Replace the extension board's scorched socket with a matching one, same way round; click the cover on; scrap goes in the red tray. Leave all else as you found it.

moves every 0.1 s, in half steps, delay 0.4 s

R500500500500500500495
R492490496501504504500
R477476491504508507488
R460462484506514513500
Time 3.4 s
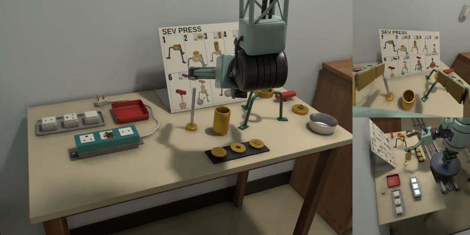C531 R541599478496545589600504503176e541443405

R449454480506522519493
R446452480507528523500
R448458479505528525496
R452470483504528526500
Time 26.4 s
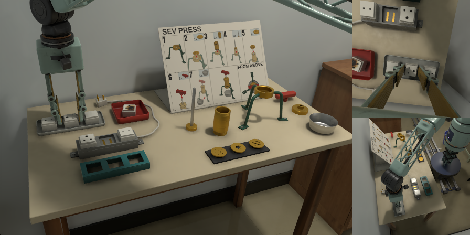C531 R419635475500600500406500465052e512503419

R500500500500500500490
R500500500500500500490
hold
hold
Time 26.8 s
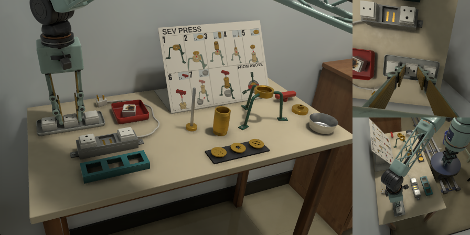C531 R419635475500600500406500465043e512503419

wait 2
R500478500
R502454499
R503432497500502500500
R505434496500506500500
R511450491499514498500
R517470483499522498500
R523490478499530498500
R528496474499534498500
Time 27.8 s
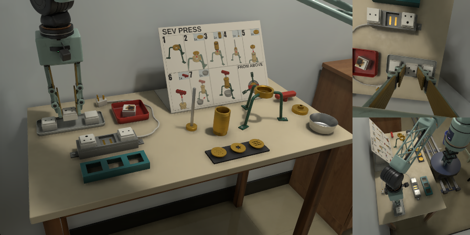C531 R419626475499600501406500466043e514495418

R530498474499536498500
R532500473499538498500
R530498474499538498500
R529500473499538498500
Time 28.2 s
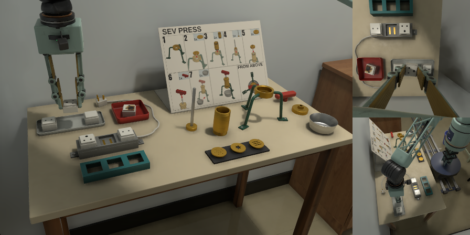C531 R423620471500600500401500483043e517485415

R529500473499538498500
R529500473499538498500
R530498474499538498500
R530498474499538498500
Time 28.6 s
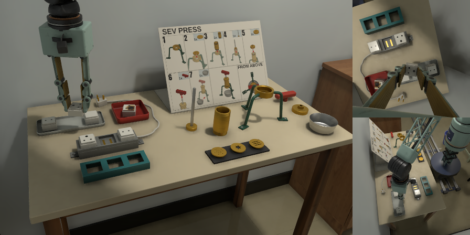C531 R430620466499600501401499511043e520476413

R529500473499536498500
R531498471499536498500
R531498471499538498500
R529500473499538498500
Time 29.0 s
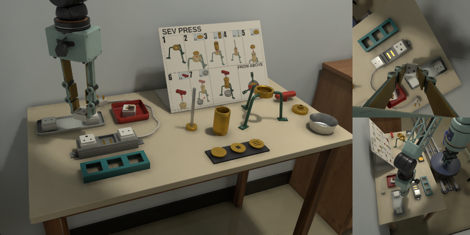C531 R436620460499600501408499539043e522469410

R529500473499538498500
R529500473497538497500
R529498473499538498500
R529498473499536498500
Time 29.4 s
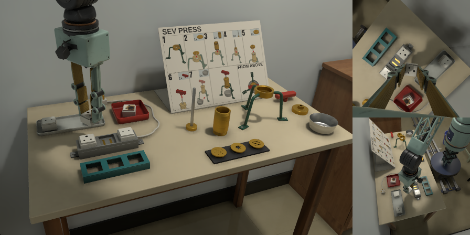C531 R443620454499600501422499563043e525462407

R529500475499534498500
R526502478497532500500
R520510483497524500500
R514522488499514498500
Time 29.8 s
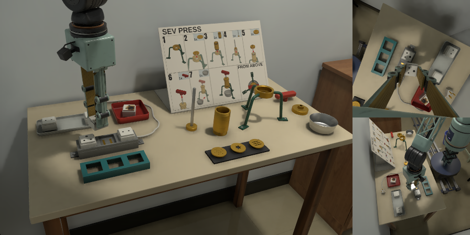C531 R449620449500600501443499582043e528457404

R505532496
R502534499499502498500
R500520500
hold
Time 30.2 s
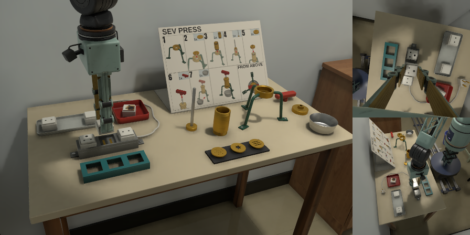C531 R454621444499600500461500592043e529455403

R500498500
hold
hold
hold
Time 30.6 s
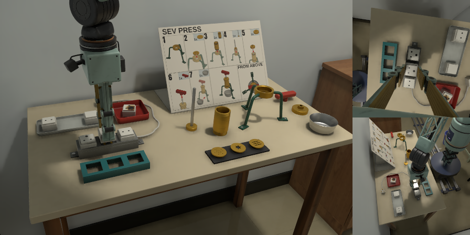C531 R455627444500600499463501593043e527458404

R500504500
R500508500
R500510500
R500510500
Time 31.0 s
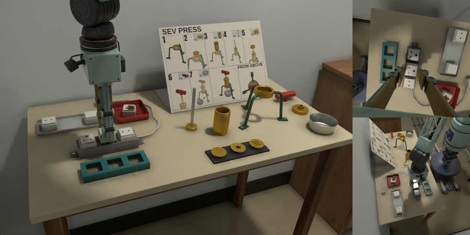C531 R455626444500600499463501593043e527458404

R500512500
R500516500
R500524500
R500530500
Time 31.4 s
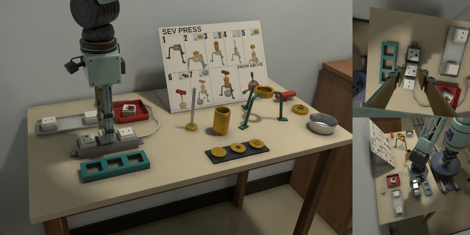C531 R455628444500600499463501593043e526459405

R500538500
R500542500
R500536500
R500534500
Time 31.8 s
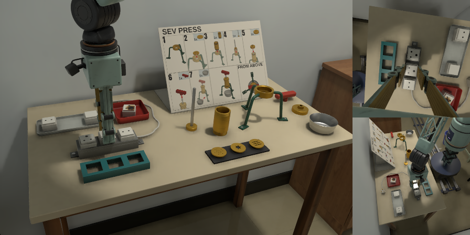C531 R455629444500600499463501593043e526460405

R500526500
R500516500
R500508500
R500504500
R500502500
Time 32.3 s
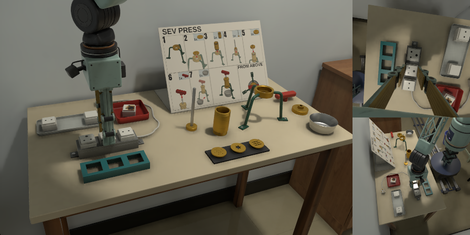C531 R455630444500600499463501593043e526461405

hold
hold
R500502500500500500515
hold
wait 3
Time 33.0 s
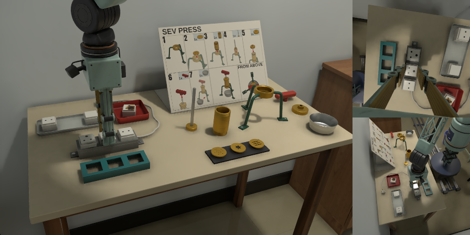C531 R455630444500600499463501593043e526460405

hold
hold
hold
R500480500
R500462500
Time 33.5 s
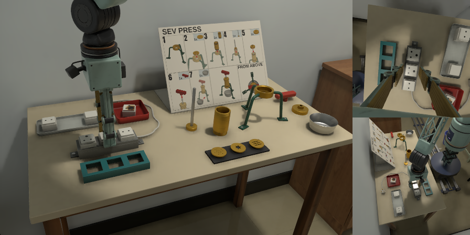C531 R455631444500600499463501593058e526460405

R503458495500500506500
R504474489496500511504
R507486481493500519500
R509494477489500525507
R512498477488500526500
R512500480488500526500
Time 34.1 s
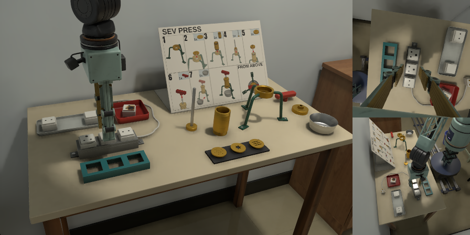C531 R455624443498600499463500593058e530454404

R509500479488500526503
R509500482488500523500
R508500485490500522503
R507502484490500522500
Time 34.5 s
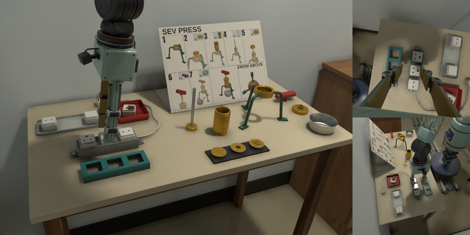C531 R457623439481598493463500593065e537447406

R509500482491500521500
R507500484491500521503
R507500481490500522500
R510502481488500523500
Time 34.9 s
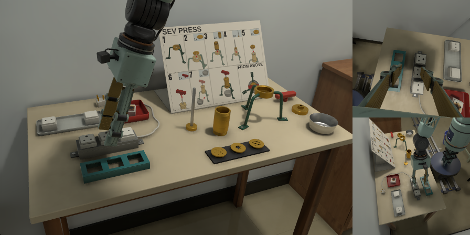C531 R459623435465593487463499593071e542445410

R512502477486498527503
R511502472486498533500
R511502472486500536503
R512500471486500536500
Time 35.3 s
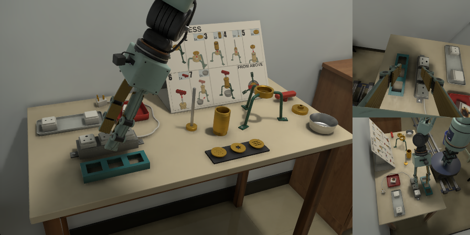C531 R461623431452586482463500593074e545445415

R511500475488498532500
R509502479489498525500
R505510488491498518500
R504520492
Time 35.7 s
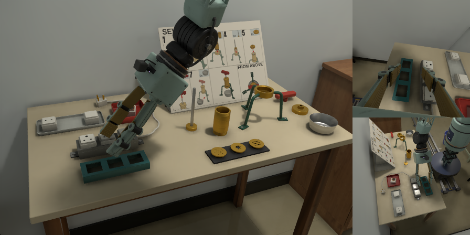C531 R463623426435571475464499593080e546451424

R502522496495498504503
R500512497497498503503
R500504500498500501503
R500500500500500500503
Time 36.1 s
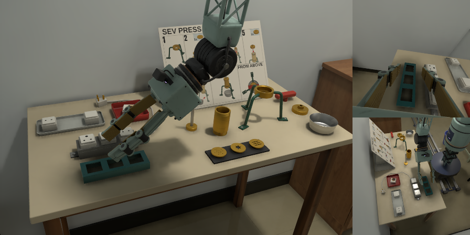C531 R465624422425559471464499593080e545459431

hold
hold
hold
hold
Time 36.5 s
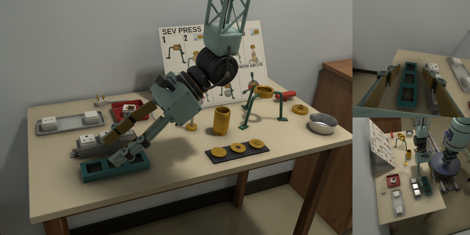C531 R465626422424558470463500593083e545461433

R502514499500500500495
R502530499500500500492
R500540500
R500538500500498500493
R500534500
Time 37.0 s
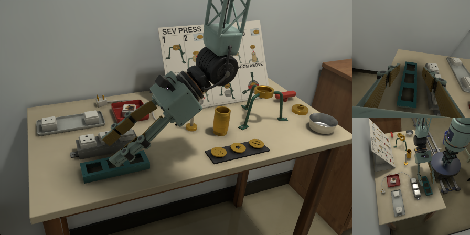C531 R465627422424558470463500593083e544462433

R500530500
R500516500
R500504500
hold
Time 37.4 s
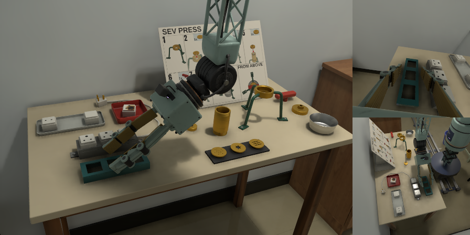C531 R465634422425558469462500592072e542469436

R500500500500502500479
hold
hold
hold
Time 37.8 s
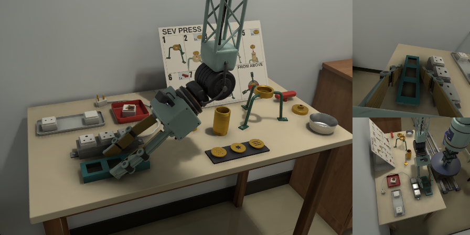C531 R465637422425558469462500592072e541471437

hold
hold
hold
R500500500500500500493
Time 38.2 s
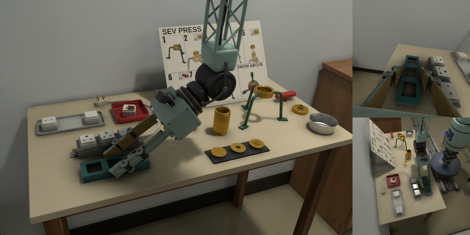C531 R465637422424558470463500593057e541471437

R500500500500500500504
hold
hold
hold
hold
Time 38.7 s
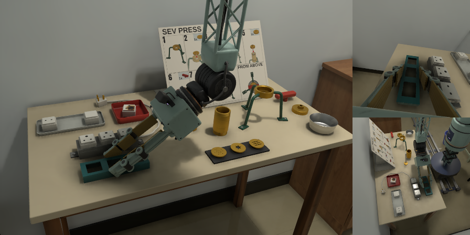C531 R465637422424558470463500593056e541471437

R500478500
R500454500
R500432506
R493428516
R484444543
R473468570
R466490589
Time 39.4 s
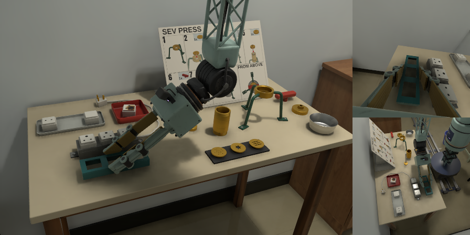C531 R465631422424558470463499593055e544464434

R466500589
R475512566
R484524537
R492532515
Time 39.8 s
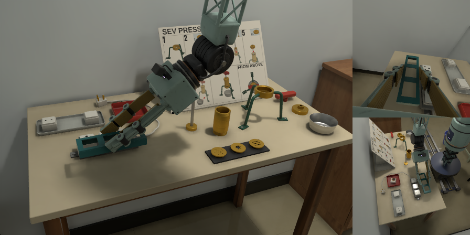C531 R461621432425559469462500592055e549459435

R498534504
R502520499
R502508499
hold
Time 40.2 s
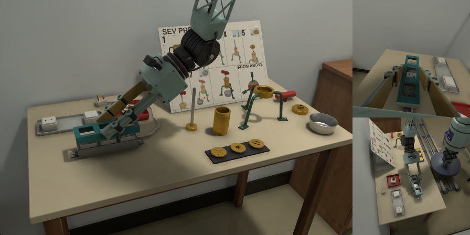C531 R456624445425558468462500592055e549466440

hold
R500500500500500500490
hold
hold
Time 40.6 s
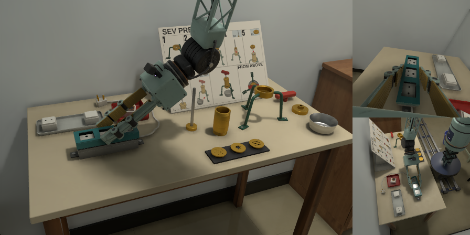C531 R456628445424558470463500593057e548468441

hold
hold
R496500501495500497500
R494502502489500493500
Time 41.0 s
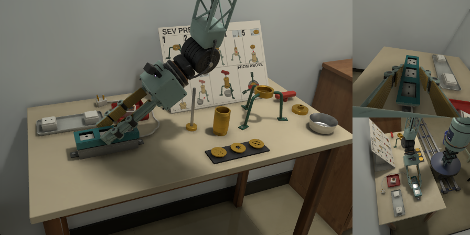C531 R456628445424558470463500593057e548468441

R495504504488500492500
R498502504492500496500
R503500503496502498500
R504500502
hold
R502502499
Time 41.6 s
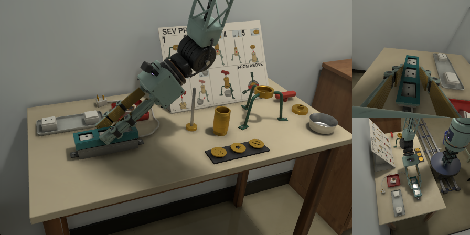C531 R455629445427559466463508593057e547469442

R502502496
R502502496501500502500
R503504495504500505500
R503504495508500506500
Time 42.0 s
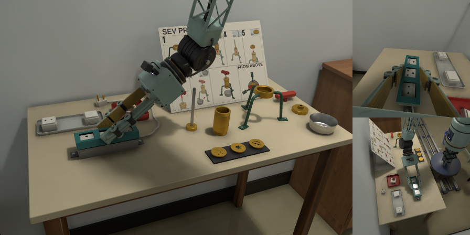C531 R455629445427559466464509593057e548469442

R503506495510500505500
R502508496507500502500
R500512497
R497516500
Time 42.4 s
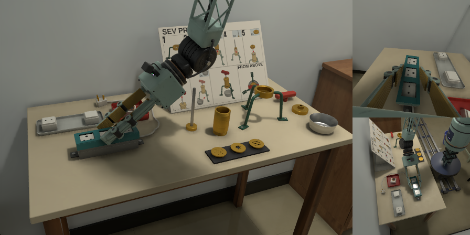C531 R456629445425558468463505593057e547470442

R497522500
R499530498
R499530498
R499528498
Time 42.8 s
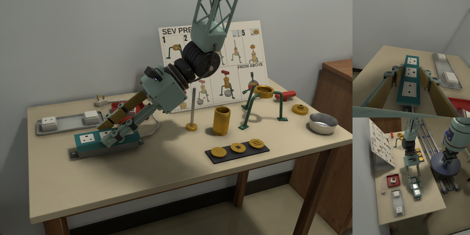C531 R456631445424557470464500593057e547471442

R499520498
R499510498
R499504498
R499500498
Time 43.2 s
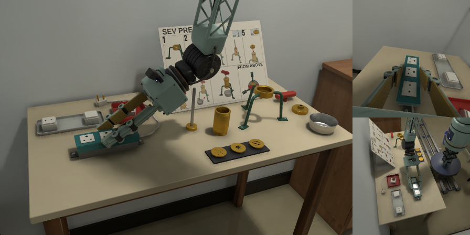C531 R456631445422555470463500593058e547472443

hold
R499500498
hold
hold
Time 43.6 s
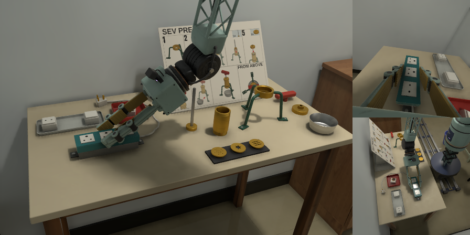C531 R456631445423557470463500593057e547471442

R500500500500500500520
hold
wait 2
R500500500
hold
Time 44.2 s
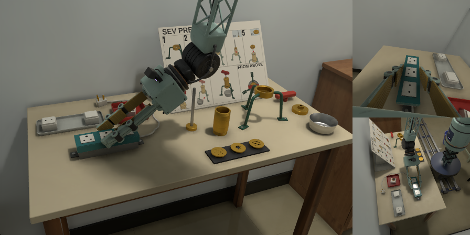C531 R456631445424557470463500593061e547471442

R500488500500500500504
R500468500
R507442502500500500515
R516424507
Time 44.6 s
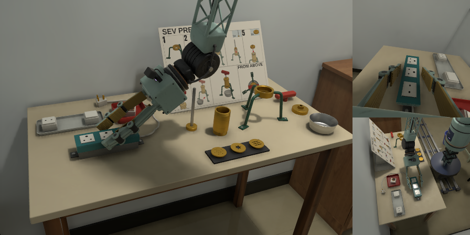C531 R456631444424557470463500593078e547471442

R530416511500498500530
R541416515
R541428515499498498525
R533446511
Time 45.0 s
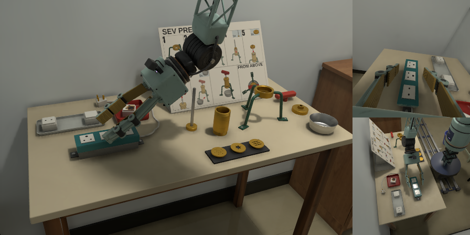C531 R457620445423557471464500593097e551461439

R519470507
hold
R500498500
hold
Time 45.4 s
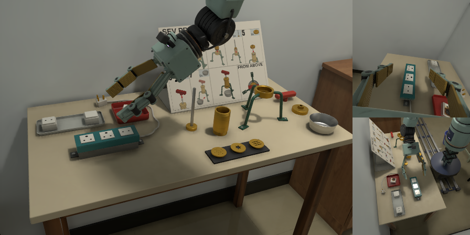C531 R465605448424558471464499593131e561448436

hold
hold
hold
hold
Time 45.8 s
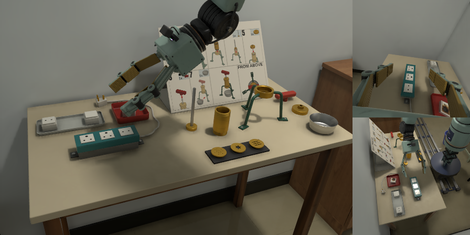C531 R466603448424558470463500593131e563447436

hold
hold
hold
hold
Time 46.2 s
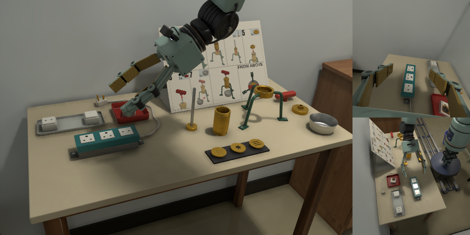C531 R466603449424558470463500593131e563447436

hold
hold
hold
hold
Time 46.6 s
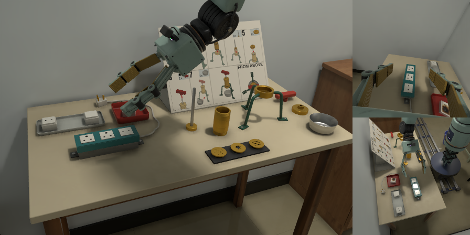C531 R466603449424558470463500593131e563447436

done
